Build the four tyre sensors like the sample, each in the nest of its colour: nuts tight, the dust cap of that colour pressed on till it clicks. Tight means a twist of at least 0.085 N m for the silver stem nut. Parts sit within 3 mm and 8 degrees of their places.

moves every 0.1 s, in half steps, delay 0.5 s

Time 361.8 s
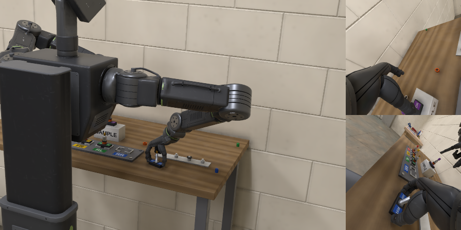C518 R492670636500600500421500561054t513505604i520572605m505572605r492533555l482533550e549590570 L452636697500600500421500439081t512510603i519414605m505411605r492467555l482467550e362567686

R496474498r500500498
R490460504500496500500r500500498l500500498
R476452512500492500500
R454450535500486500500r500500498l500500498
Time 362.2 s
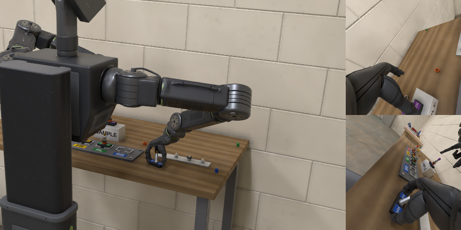C518 R492670635500600500421500561052t513508605i520572605m505572605r492534553l482533548e549590570 L452636697500600500421500439081t512510603i519414605m505411605r492467555l482467550e362567686

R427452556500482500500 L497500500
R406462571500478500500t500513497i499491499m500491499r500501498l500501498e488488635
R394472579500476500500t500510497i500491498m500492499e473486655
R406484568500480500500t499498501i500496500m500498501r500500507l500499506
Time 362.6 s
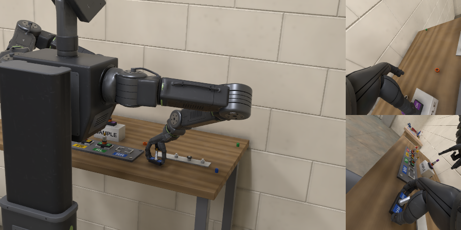C518 R492667636500600500421500561051t513508605i520572606m505572605r492534551l483533546e549589569 L452636697500600500421500439081t512510603i519414605m505411605r492467555l482467550e362567686

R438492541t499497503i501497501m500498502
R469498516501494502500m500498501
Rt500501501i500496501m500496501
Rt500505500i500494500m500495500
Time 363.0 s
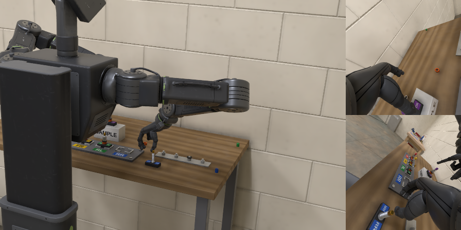C518 R480659645500600500414500552023t514526603i519562605m505561604r492534548l482534544e547587588 L452637697500600500421500439081t512510603i519414605m505411605r492467555l482467550e362567686

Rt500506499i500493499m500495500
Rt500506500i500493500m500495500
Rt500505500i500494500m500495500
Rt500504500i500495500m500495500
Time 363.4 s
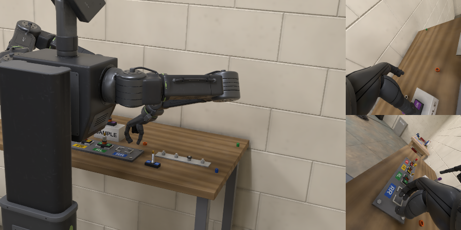C518 R470658652500600500411500545021t513524605i520557606m505557605r492534555l482532550e544586599 L452637697500600500421500439081t512510603i519414605m505411605r492467555l482467550e362567686

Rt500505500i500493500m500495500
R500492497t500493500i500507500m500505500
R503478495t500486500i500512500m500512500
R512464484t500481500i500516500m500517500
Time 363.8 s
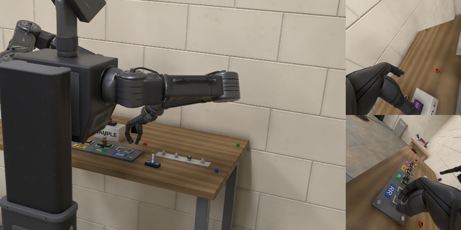C518 R470658652500600500411500545008t513530605i520550606m505551605r492534556l482532550e544586599 L452637697500600500421500439081t512510603i519414605m505411605r492467555l482467550e362567686

R532454467t500480500i500518500m500518500
R550458448t500481500i500520500m500518500
R569470433t500483499i500519499m500516499
R575490427
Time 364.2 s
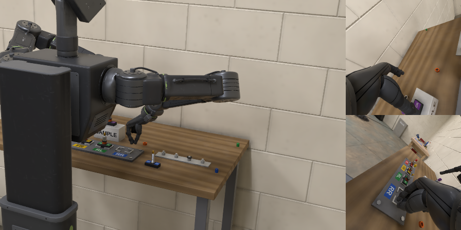C518 R470657652500600500411500545005t513531605i520548606m505550605r492534556l482532550e544586598 L452637697500600500421500439081t512510603i519414605m505411605r492467555l482467550e362567686

R572510430m500505500
R555524444t500498500
R535530464499500498500
R518526481
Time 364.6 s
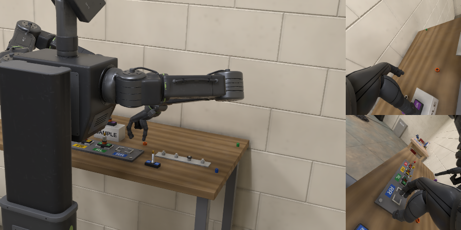C518 R475651648500600500411500545046t513510605i520568606m505569606r492534556l482532550e547584590 L452637697500600500421500439081t512510603i519414605m505411605r492467555l482467550e362567686

R508516491
hold
hold
hold
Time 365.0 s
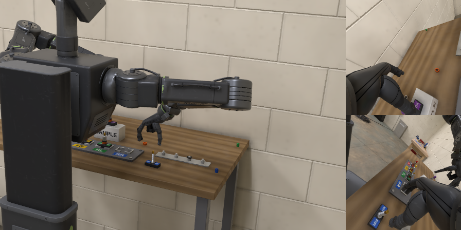C518 R487652637499600501411499545068t513499604i520580605m505580605r492534556l482532550e549586569 L452636697500600500421500439081t512510603i519414605m505411605r492467555l482467550e362567686

hold
R497514497
R498530494
R496550493e500510518
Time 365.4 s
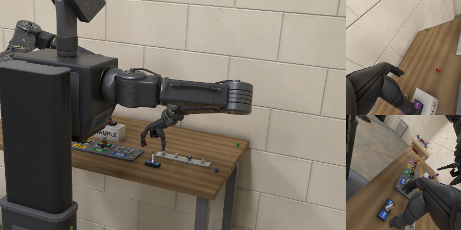C518 R489655635500600500411500545068t513499604i520580605m505580605r492534556l482532550e549586568 L452637697500600500421500439081t512510603i519414605m505411605r492467555l482467550e362567686

R498560494e501510523
R497558497
R497548497
R499538498
R497530497
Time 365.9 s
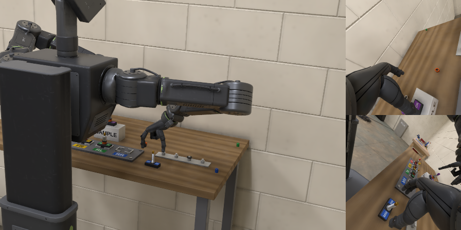C518 R489657635500600500411500545068t513499604i520580605m505580605r492534556l482532550e549587568 L452636697500600500421500439081t512510603i519414605m505411605r492467555l482467550e362567686

R499518498
hold
R499502498
Rt500503500i500496500m500497500
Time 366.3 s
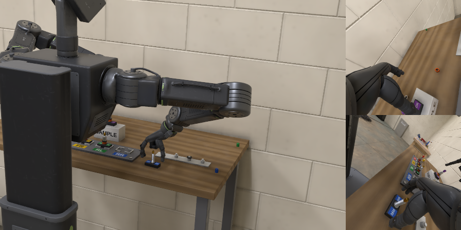C518 R489667634500600500411500545068t513499604i520580605m505580605r492534556l482532550e549589572 L452637697500600500421500439081t512510603i519414605m505411605r492467555l482467550e362567686

Rt500506500i500494500m500495500
Ri500494500m500495500
Rt500505500i500494500m500495500
Rt500505500i500494500m500495500
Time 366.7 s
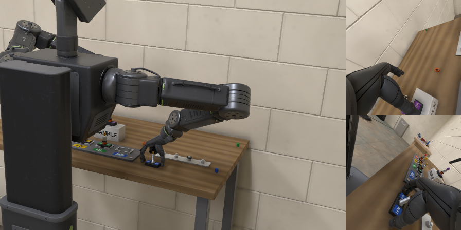C518 R489670634500600500411500545068t513499604i520580605m505580605r492534556l482532550e549590573 L452637697500600500421500439081t512510603i519414605m505411605r492467555l482467550e362567686

Rt500505500i500494500m500495500
Rt499500500i500499500m500495500
Rt500504500i499498500m500499499
Rt501511500i499496500m500497499r500500498l500501498
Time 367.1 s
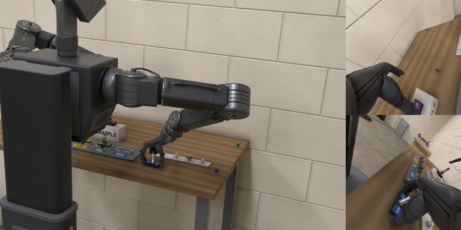C518 R489670634500600500411500545056t513505604i520573605m505574605r492534556l482532550e549590573 L452637697500600500421500439081t512510603i519414605m505411605r492467555l482467550e362567686

Rt501518499i499493500m500495499l501500498
R497496500i499492500m500493499r500500497l501500498
R497488500i499491500m500492499l501500498
R497476500r500500498
R491462505r500500498l500500498
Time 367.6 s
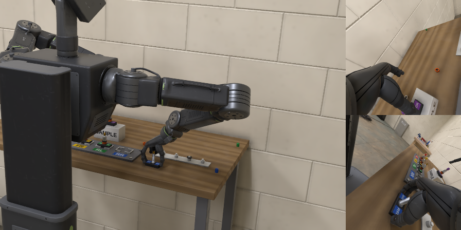C518 R489670634500600500411500545054t512505604i520571605m505571605r492534556l482532550e549590573 L452637697500600500421500439081t512510603i519414605m505411605r492467555l482467550e362567686

R481452514500498500500r500500498l500500498
R458450534500496500500
R435452556500494500500i500491499r500500498l500500498e493480593
R415462576500492500500
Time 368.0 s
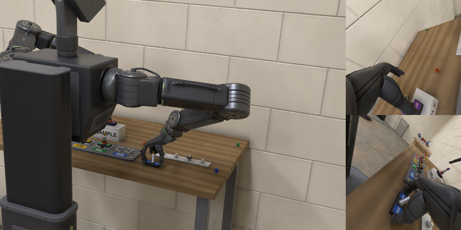C518 R489669634500600500411500545051t513507605i520571605m505571605r492534553l483533547e549590573 L452637697500600500421500439081t512510603i519414605m505411605r492467555l482467550e362567686

R405472585500492500500
R400484586500492500500t501516498r499501498l500501499
R403494581500494500500
R419504568501494502500
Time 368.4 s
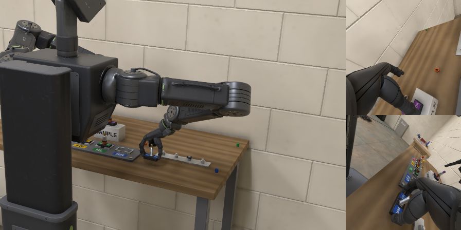C518 R486663636500600500410500545051t513507605i520571606m505571605r492533551l483533545e549588575 L452636697500600500421500439081t512510603i519414605m505411605r492467555l482467550e362567686

R438512551
R462520530e471510552
R482526513e484510527
R494520502e491508514
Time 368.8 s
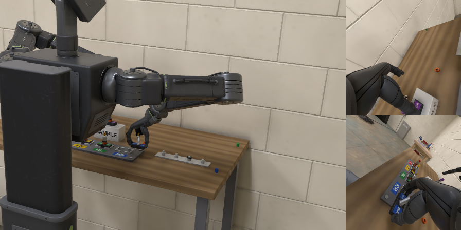C518 R470658652501600499408501540051t513507604i520570605m505571605r492534548l482533544e543586602 L452637697500600500421500439081t512510603i519414605m505411605r492467555l482467550e362567686

Re498510501
hold
R500502497
hold
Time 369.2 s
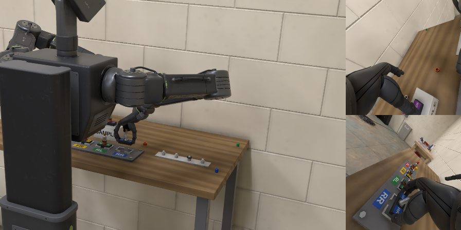C518 R460660660500600499407500538051t513507604i520570605m505571605r491534548l482534543e537588612 L452637697500600500421500439081t512510603i519414605m505411605r492467555l482467550e362567686

hold
R499500498497500503500
R500502500494502508500
R500506500489502515500
